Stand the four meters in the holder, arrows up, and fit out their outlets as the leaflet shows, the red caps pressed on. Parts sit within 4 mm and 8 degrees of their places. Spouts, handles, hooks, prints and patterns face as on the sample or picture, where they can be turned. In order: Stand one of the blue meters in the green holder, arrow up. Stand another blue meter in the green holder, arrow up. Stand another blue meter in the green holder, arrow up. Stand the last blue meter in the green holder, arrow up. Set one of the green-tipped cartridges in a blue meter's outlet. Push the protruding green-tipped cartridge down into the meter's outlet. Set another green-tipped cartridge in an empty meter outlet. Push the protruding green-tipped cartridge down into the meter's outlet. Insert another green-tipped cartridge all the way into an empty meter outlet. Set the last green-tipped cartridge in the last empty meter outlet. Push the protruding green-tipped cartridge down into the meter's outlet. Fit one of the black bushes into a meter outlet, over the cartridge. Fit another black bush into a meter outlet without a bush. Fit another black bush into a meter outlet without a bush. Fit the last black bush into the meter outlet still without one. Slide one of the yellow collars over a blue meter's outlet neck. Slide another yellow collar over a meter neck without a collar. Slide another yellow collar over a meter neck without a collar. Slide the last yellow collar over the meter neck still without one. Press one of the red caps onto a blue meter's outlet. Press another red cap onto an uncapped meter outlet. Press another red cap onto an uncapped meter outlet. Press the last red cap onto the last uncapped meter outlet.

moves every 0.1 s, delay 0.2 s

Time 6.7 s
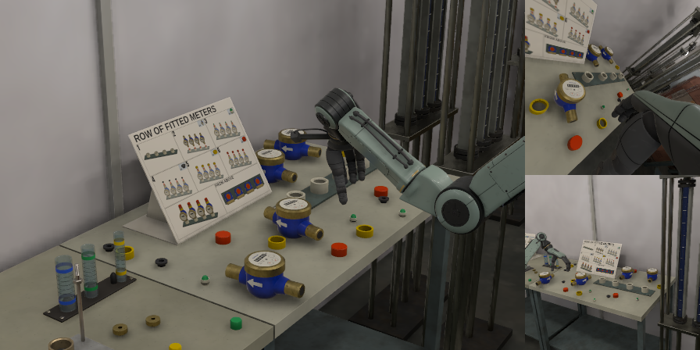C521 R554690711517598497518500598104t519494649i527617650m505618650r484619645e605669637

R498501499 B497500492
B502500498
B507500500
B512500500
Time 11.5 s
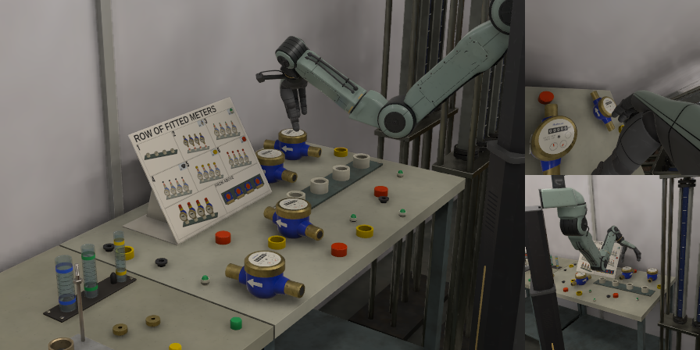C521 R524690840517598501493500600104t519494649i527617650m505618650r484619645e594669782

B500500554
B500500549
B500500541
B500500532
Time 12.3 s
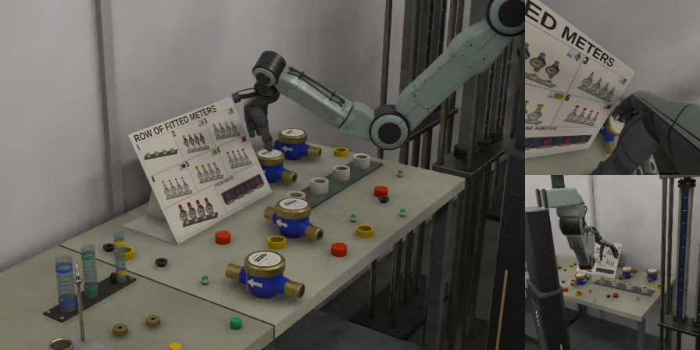C521 R502690799517598506467500594104t519494649i527617650m505618650r484619645e584669762

hold
hold
hold
R501501488500495501500
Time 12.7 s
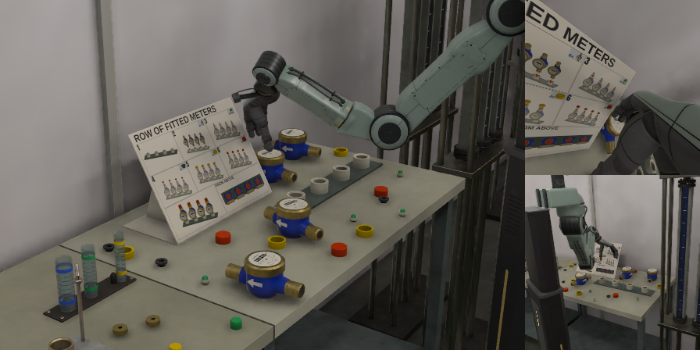C521 R502690800517598506467500594104t519494649i527617650m505618650r484619645e584669761

R501502476499490502500
R502502466498486503500
R502503459498484504500
R503504457498483505500
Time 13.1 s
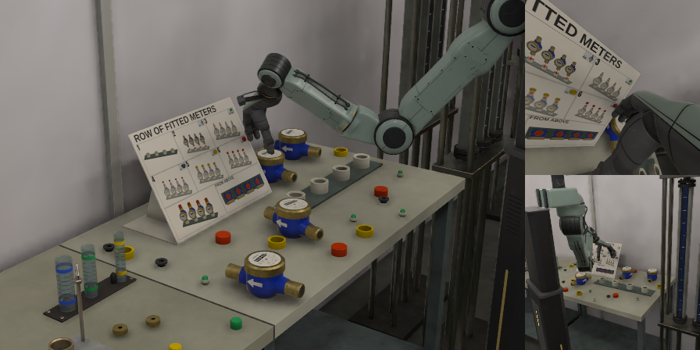C521 R502691793514599506457500590104t519494649i527617650m505618650r484619645e587671759

R503504457497482504500
R502503457496482503500
R501503457496482503500
R502504458496483503500
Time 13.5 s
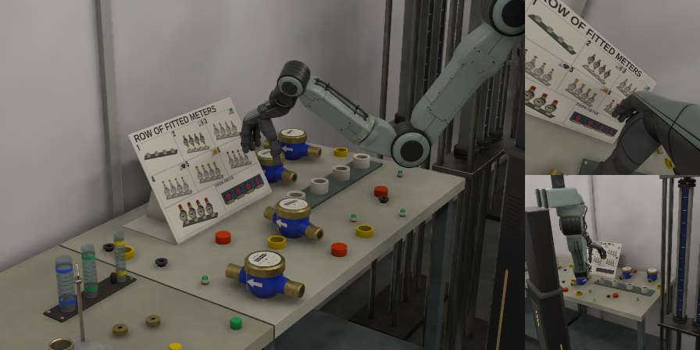C521 R503692773506600506434499576104t519494649i527617650m505618650r484619645e596678753

R502504457495483503500
R501503457495482503500
R501504458495482503500
R501504458495483502500
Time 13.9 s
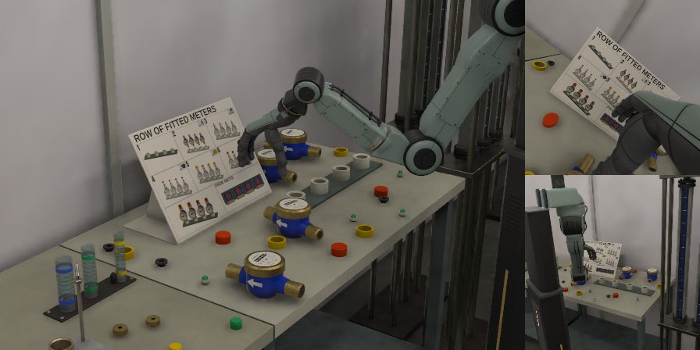C521 R503694754500600501416500555104t519494649i527617650m505618650r484619645e603682749

R502504458495483502500
R501503458494482502500
R501503458494482501500
R501503458495483501500
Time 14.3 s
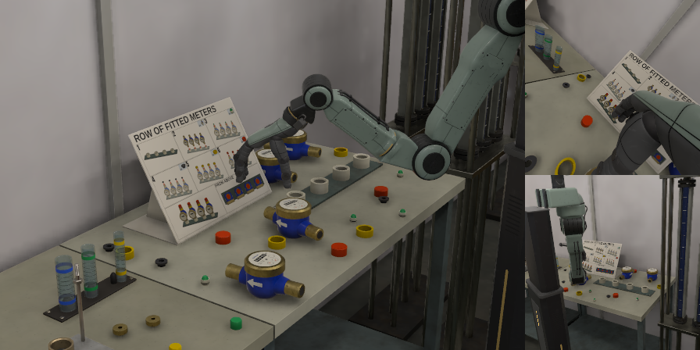C521 R504696734498600494405500530104t519494649i527617650m505618650r484619645e607684747

R500504458495482501500
R500504457494482500500
R500504458494483499500
R500503458494482499500
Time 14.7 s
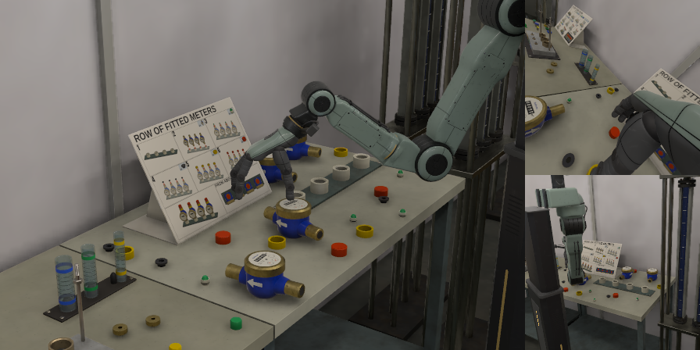C521 R504697715499599486400500502104t519494649i527617650m505618650r484619645e608684744

R500503458494482500500
R499504458495483499500
R499504457495483498500
R499503457494482498500
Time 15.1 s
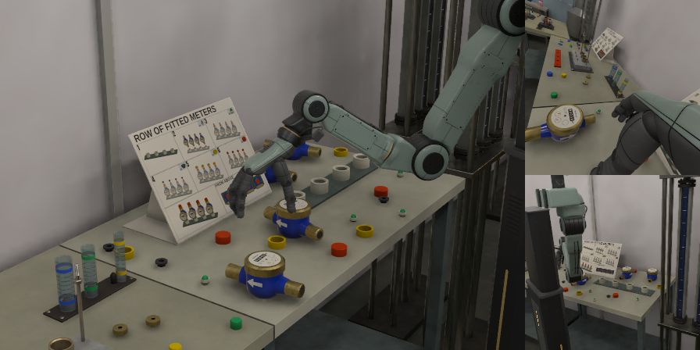C521 R505699695506598479403500475104t519494649i527617650m505618650r484619645e605682742

R499504457495482498500
R499505458495483498500
R499507460495484498500
R500513471496488498500
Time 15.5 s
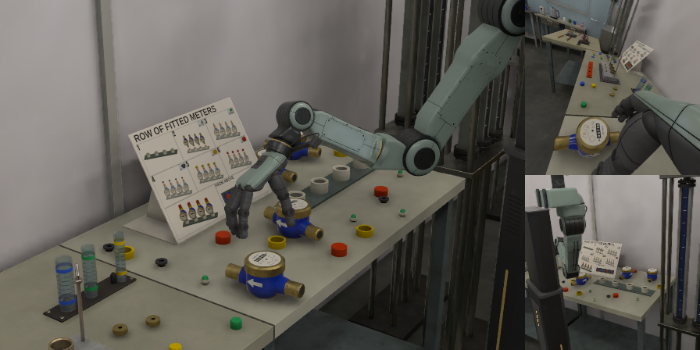C521 R505700675516596475414501449104t519494649i527617650m505618650r484619645e597677736

R499518484498494499500
R499513494499498500500
hold
hold
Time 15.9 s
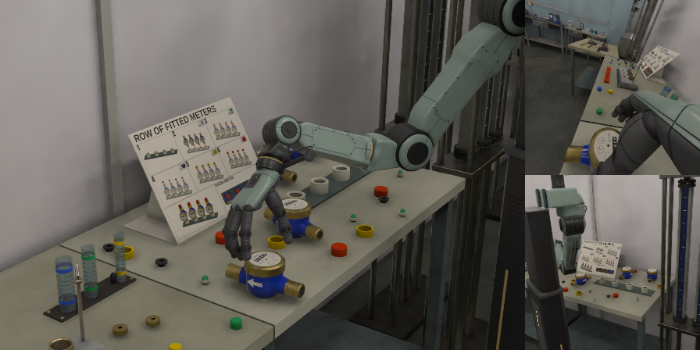C521 R505707664522594474423501436104t519494649i527617650m505618650r484619645e592672732

hold
R500500500
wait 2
R501510501
R501520501
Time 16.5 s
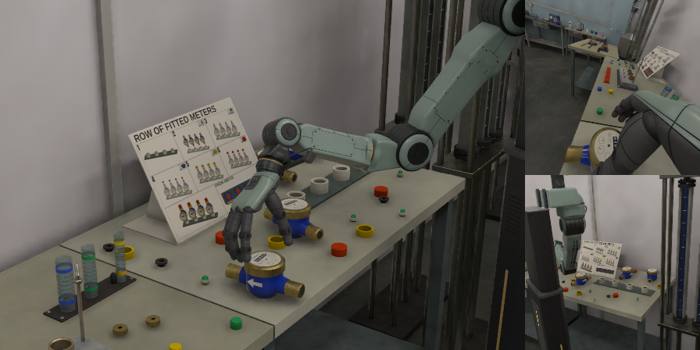C521 R505707664522594474423500437104t519494649i527617650m505618650r484619645e592672732

R501523501
R500520500t500502500i500499500m500498500r500498500
R500517500t500505500i500495500m500495500r500495500
R500513500m500495500r500495500
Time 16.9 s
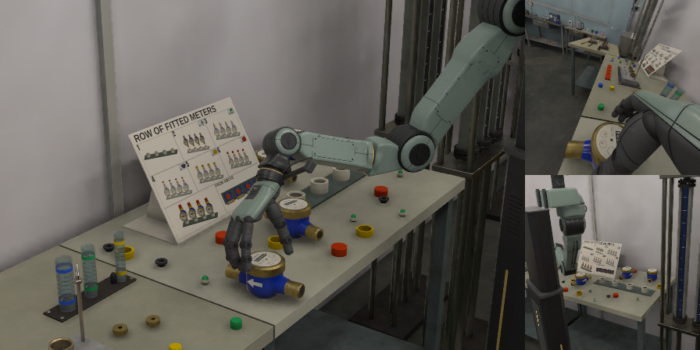C521 R506714664522594474423500436104t519494649i527617650m505618650r484619645e593673733

R500509500t500504500i500496500m500495500r500495500
R500507500t500505500i500496500m500495500r500495500
R501506500i500498500m500499500
R501504500t500515501i500492501m500496500
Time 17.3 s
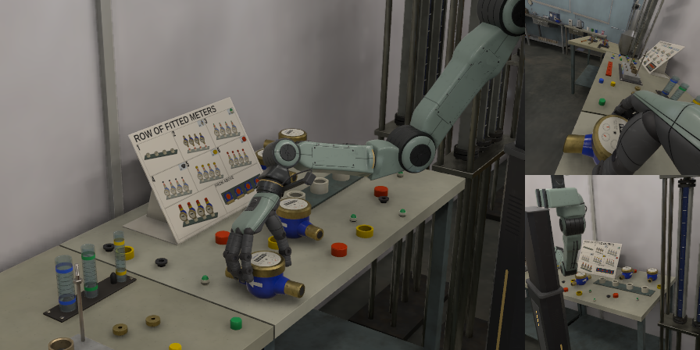C521 R506720664522594474423500436094t520500649i527612650m505612650r484613645e594674733

R500504500t500501500i500499500m500499500
R500504500t500507500i500497500m500497500r500496500
R499505500t500497499i500502499m500501500r500499500
R499505500r500501500
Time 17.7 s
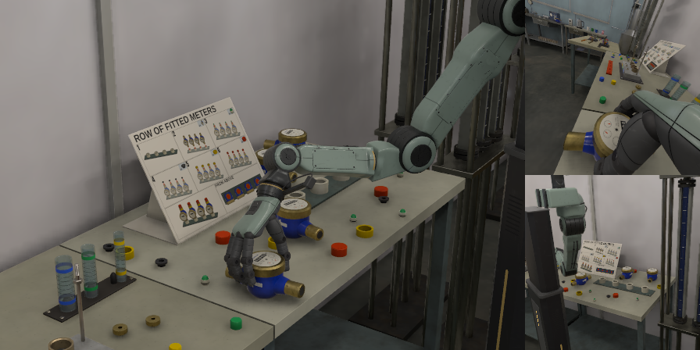C521 R506722664522594474423500436083t520506649i527607651m505608650r484610645e594674733

Rm500501500r500502500
hold
R501500500t500504500i500497500m500498500r500498500
Rt500507500i500494500m500495500r500495500
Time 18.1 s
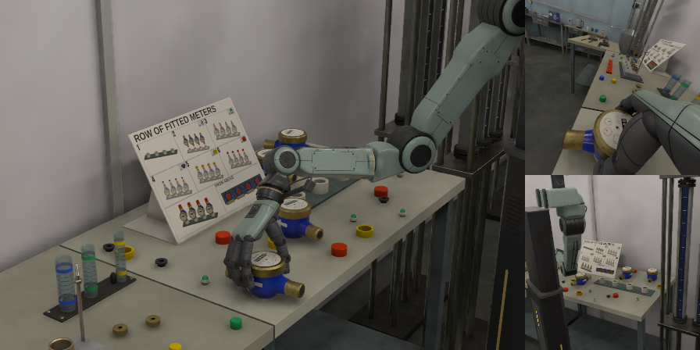C521 R505724664522594474423500437087t520503648i527609650m505609650r484609645e594674733

Rt500507500i500493500m500495500r500495500
Rt500501500i500494500m500499500r500495500
Rt500509501m500498500r500495500
Rt501524499i500488500m500494499
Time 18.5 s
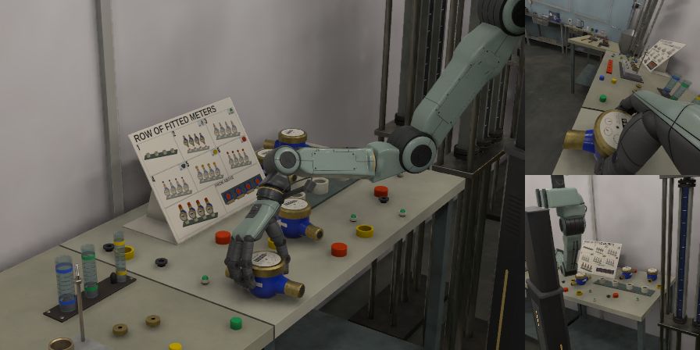C521 R506724664521594474423500437079t520507648i527604649m505606650r484604645e594674733

Rt502539495i500480499m500489499
Rt502540494i499477499m500488499
Rt502540493i499475498m500486498r500498500
R499500499
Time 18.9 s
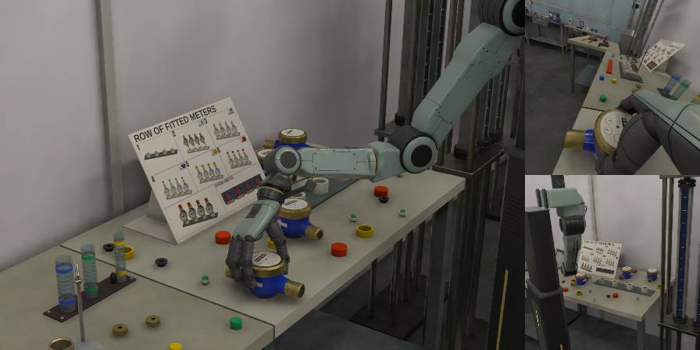C521 R506724665521594473423500437075t520510648i528604650m505606650r484600645e594674733

hold
Rr500495500
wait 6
R501491499503500503500
R502482501505500507500
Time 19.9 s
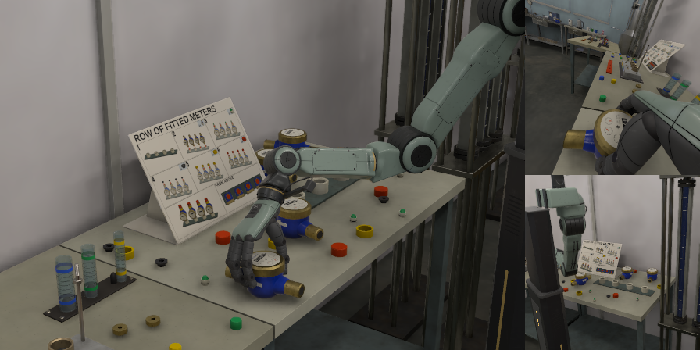C521 R506724665521594473423499437075t520510648i527603650m505606650r484599646e594674733

R505473511506500509500
R509468526506501510500
R514468539506501510500
R516472546506500509500
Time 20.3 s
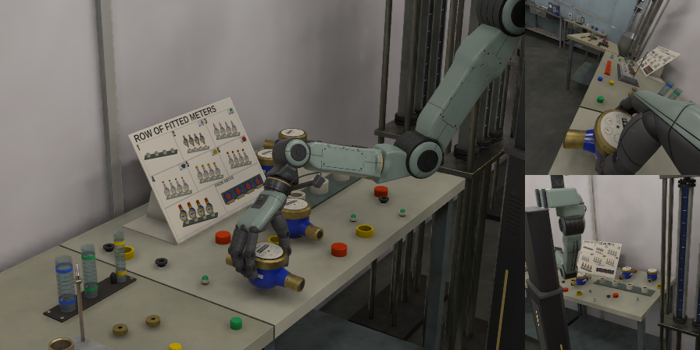C521 R507718668511597481423496437075t520510648i527603650m505606650r484599646e599677734

R516477548506500507500
R516480548506500507500
R516479548506500507500
R517479548506500507500
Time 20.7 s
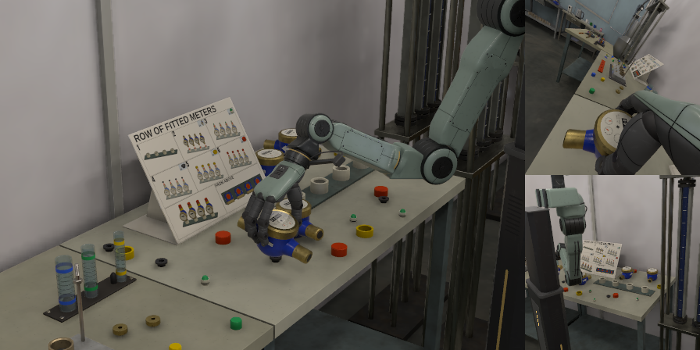C521 R513708688498599489423491437075t520510648i527603650m505606650r484599646e610685741

R517480548506500508500
R518482548506500508500
R519483548506500508500m501486498r500495499
R519484549506500508500
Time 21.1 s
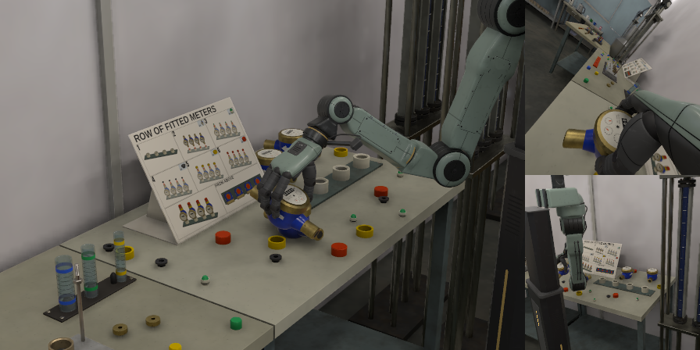C521 R520701710486599497424487437075t520510648i527603650m505606650r484599646e621689748

R520486549506499508500
R521487549506499508500t500540493r500497500
R522489548506500509500
R522491548505500509500
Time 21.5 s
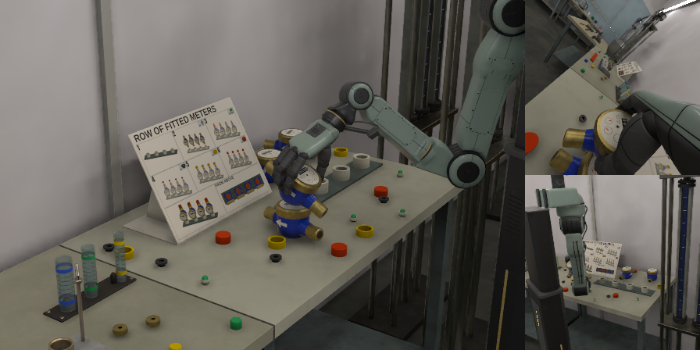C521 R528696732474596504426483435075t521510648i527603650m505605650r484598645e633692754

R523492548505499509500
R523492549505499509500
R523493547505499508500
R522494545505500508500
